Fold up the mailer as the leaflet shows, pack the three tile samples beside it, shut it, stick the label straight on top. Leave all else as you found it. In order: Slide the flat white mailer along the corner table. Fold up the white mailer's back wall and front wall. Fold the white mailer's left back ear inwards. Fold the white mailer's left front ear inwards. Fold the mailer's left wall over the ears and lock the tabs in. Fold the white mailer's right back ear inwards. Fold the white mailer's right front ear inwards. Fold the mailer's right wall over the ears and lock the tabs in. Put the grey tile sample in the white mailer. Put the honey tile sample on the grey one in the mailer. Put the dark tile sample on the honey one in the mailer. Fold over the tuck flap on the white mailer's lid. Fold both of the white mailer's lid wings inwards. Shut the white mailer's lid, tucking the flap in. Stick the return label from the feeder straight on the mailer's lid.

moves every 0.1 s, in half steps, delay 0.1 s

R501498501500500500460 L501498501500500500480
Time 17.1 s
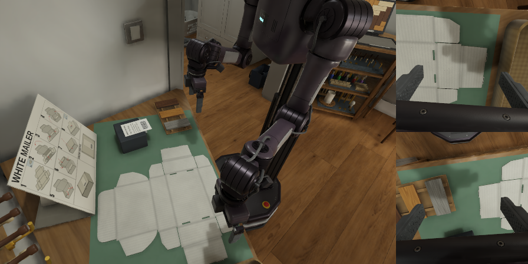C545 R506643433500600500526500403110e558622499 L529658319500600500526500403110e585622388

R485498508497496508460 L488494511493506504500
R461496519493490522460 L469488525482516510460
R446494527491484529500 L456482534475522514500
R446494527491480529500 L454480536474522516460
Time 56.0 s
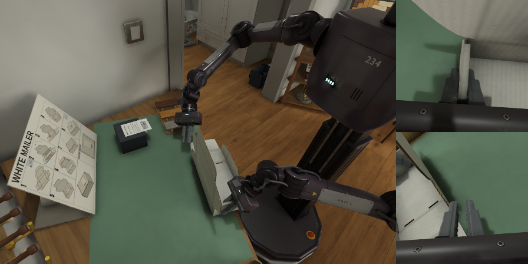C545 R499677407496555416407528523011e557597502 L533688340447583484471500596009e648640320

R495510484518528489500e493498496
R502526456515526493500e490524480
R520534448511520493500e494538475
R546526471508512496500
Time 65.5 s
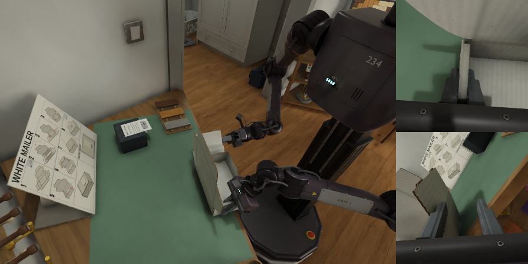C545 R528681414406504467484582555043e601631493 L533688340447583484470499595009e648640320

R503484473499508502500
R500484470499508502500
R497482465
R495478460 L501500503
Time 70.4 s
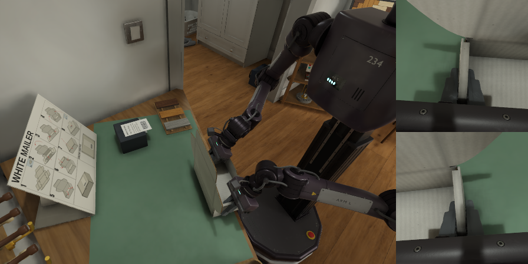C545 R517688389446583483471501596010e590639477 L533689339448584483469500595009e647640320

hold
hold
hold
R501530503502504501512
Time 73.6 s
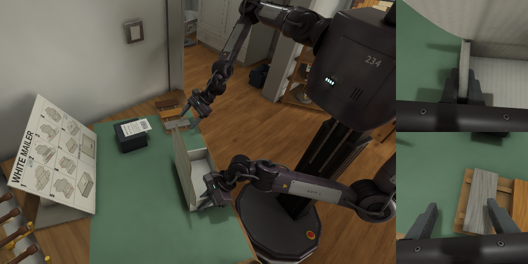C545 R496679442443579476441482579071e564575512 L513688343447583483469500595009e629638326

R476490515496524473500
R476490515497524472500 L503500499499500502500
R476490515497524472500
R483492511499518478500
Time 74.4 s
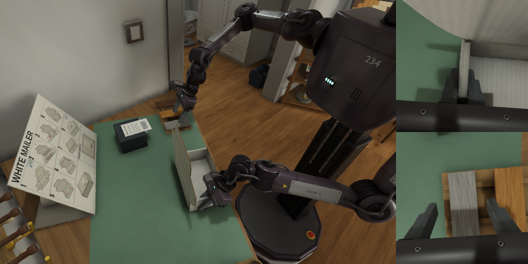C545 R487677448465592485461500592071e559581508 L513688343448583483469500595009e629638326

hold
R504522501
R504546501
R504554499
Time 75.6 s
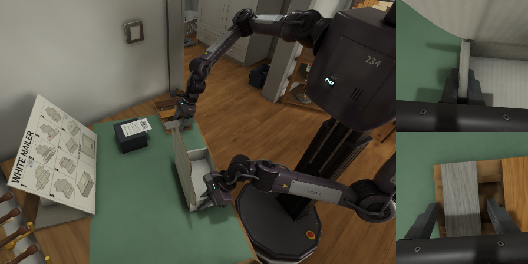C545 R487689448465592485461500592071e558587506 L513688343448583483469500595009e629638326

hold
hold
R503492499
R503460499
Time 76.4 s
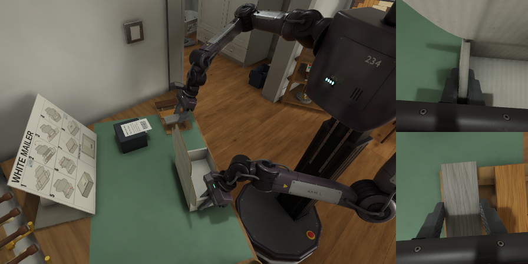C545 R487679448465592485461500592049e559582508 L513688343447583483469500595009e629638326

hold
hold
R503496499
R508496488499492502500
R516494465495478502500
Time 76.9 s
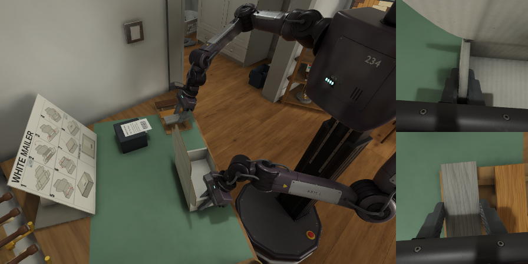C545 R487679448465592485461500592049e559582508 L513688343448583483469500595009e629638326

R524494449491468501500
R523492444490464503500
R525492445490464503500
R526490443491464501500
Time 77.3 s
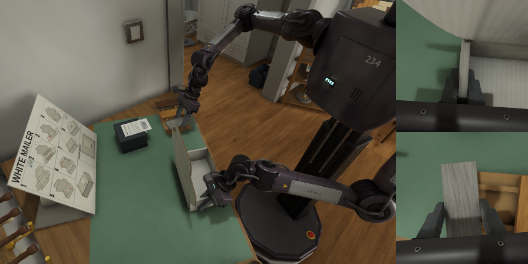C545 R491678439468591473443504582049e559582508 L513688343448583483469500595009e629638326

R528488442492462499500
R528484442492464497500
R530480443492464497500
R533478441493464496500
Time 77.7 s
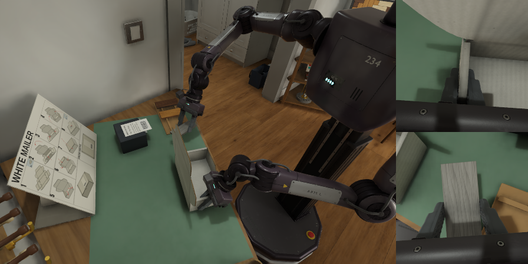C545 R497676426478589460422509562049e557585507 L513688343448584483469500595009e629638326

R535478440493464496500
R533474439493464496500e474518472
R534476438496464494500
R532478437497464497500
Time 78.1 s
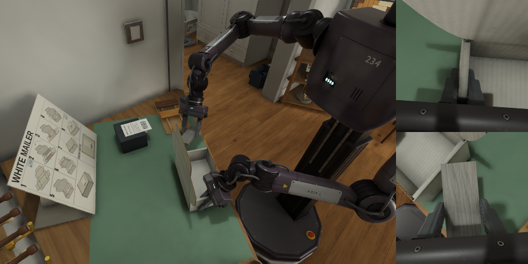C545 R503671413493587451409514538049e554588502 L513688343448584483469500595009e629638326

R528484436500462500500
R524488434501462503500
R521492433504464506500
R516498436505466510500
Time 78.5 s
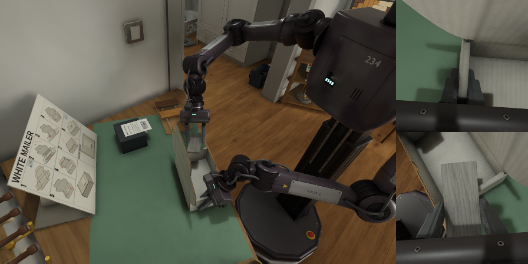C545 R509668399509587451402515510049e546594492 L513688343448584483469500595009e629638326

R514502435506466513500
R509506436507466515500
R508516439507468515500
R507534443507472515500
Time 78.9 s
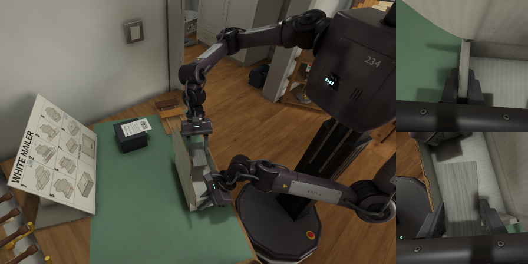C545 R512669385513590458401507484049e539598478 L513688343448584483469500595009e629638326

R506558458507480511500
R505584480502490505500
R501584496
R502562501
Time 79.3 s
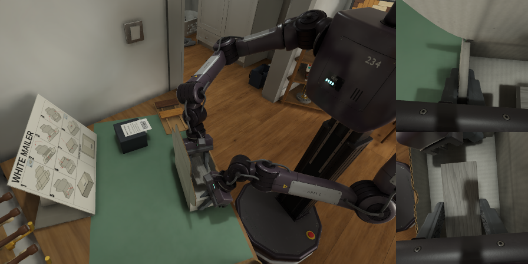C545 R512679376512592464405501469049e536602466 L513688343448584483469500595009e629638326

R502534501499500502513
R504514501
hold
hold
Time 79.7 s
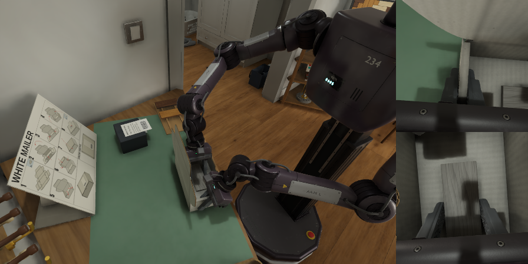C545 R512691376512592463405500468049e538605464 L513688343448584483469500595009e628638326

hold
hold
R507480504
R504436512
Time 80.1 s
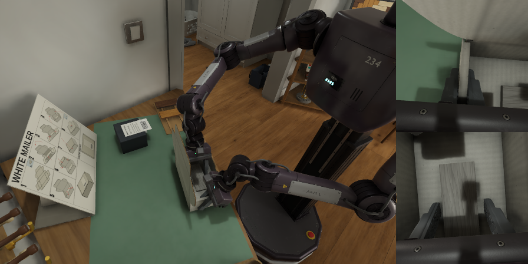C545 R512691376512592463405499469062e537605464 L513689343448584483469500595009e629638327

R496406524499506502500
R498410544501514503500
R500434561502522505505
R503464579502530507500
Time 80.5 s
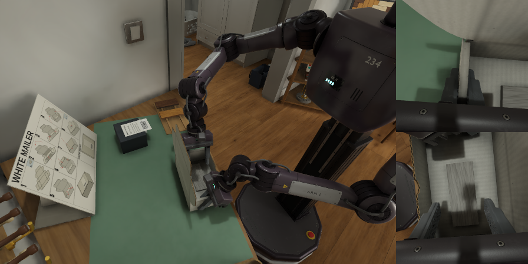C545 R511675381509593463404499473062e537599473 L513688343448584483470500595009e629638326

R501484585501534509507
R496488585503536510500
R492490580502536507505
R484492577502536507500
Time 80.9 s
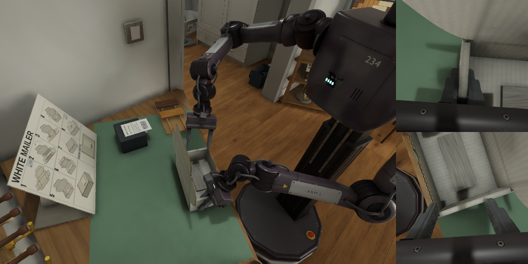C545 R511669399494593464400492498069e545593491 L513688343448583483470500595009e629638326

R475494574502536505500
R469494567501538504500
R461496565501538504500
R458498562501538503500
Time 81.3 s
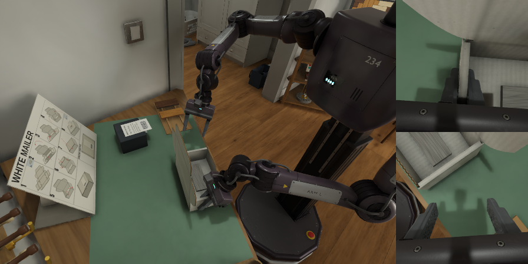C545 R505668416480593469404488526071e552586502 L513688343448584483470500595009e629638326

R456500561501538503500
R455502565499536502500
R457504565497536501500
R460506569498538499500
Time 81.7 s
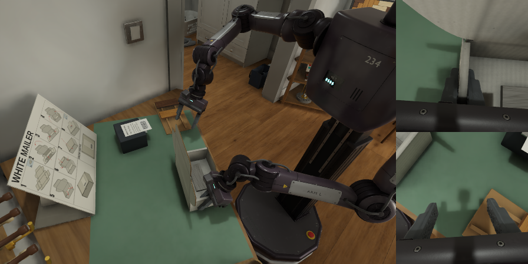C545 R495668430471593476415487552071e556582506 L513688343448584483470500595009e629638326

R463510572496538499500
R466512575492536497500
R472516577492536497500
R473518580491536497500
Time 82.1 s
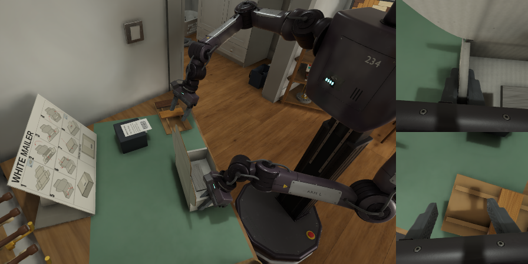C545 R486671446467592482434491574071e559579508 L513688343448584483470500595009e629638326

R475520580491536495500
R477520581491534495500
R483516564492526497500
R492506529
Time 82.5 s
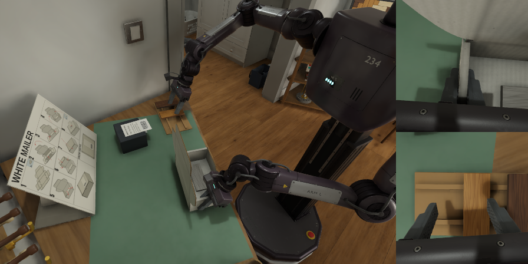C545 R480676463465593485456498590071e561577510 L513688343448584483470500595009e629638326

R501500504500504500500
hold
hold
R503520499
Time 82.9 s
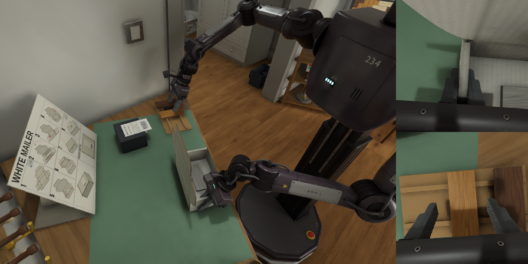C545 R479677467465592485461500592071e561577510 L513688343448584483470500595009e629638326

R502544501
R502554501
R503548499
R504528499
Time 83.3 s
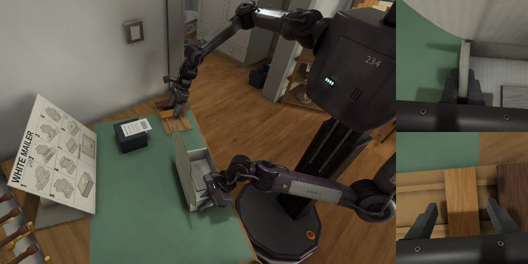C545 R478685468465593485461500592071e559581509 L513688343448584483469500595009e629638326

hold
hold
R503498499499502502470
hold
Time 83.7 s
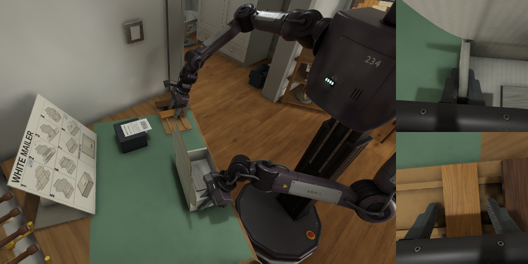C545 R479689468465592485461500592071e559583508 L513688343448583483469500595009e629638326

R502498501500500500500
hold
R503496499
hold
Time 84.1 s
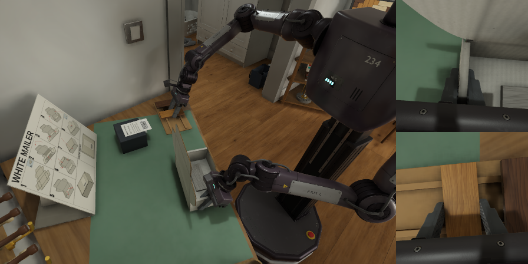C545 R479689468465592485462500592050e559583508 L513688343448584483469500595009e629638326

R503490499
R501458498
R501430498
R504446501
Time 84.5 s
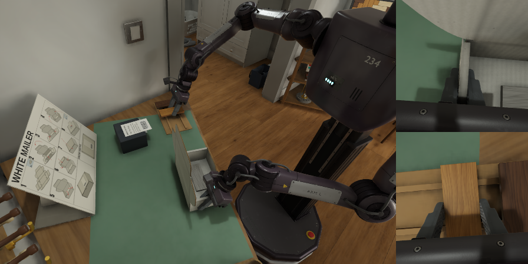C545 R479685467464592485462500592049e560581509 L513688343448584483470500595009e629638326

hold
R503498499
hold
R504496495500498500500
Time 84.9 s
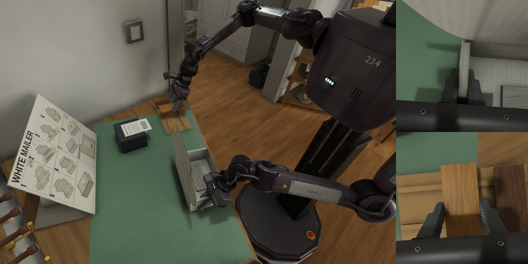C545 R479679468465592485462500592049e561577510 L513688343448584483469500595009e629638326

R515494469497484501500
R526494441493470502500
R532494431490466503500
R533492429490464503500
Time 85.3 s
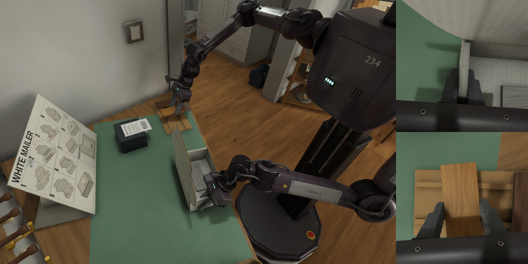C545 R481678461466592479451502587049e561577510 L513688343448584483469500595009e629638326

R533490429491464501500
R531490426491464501500
R533486427492464499500
R538484426492464497500
